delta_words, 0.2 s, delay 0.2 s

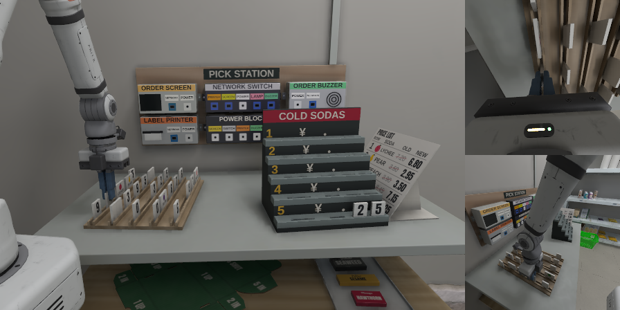R -327 290 760, 0 100 0, 100 0 -7, 4. Camera 337, 0 24 97, 100 1 0

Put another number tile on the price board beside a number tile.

R right 6 up 36 near 8 cw 1 close 4
